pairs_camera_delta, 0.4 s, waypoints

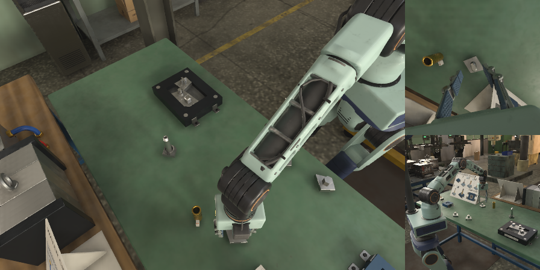R 83 245 634, 5 57 82, 100 -6 -3, 60. Base. Camera 736, -6 -57 -82

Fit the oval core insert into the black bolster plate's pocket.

position x=+5 y=+9 z=+21 grip=-29
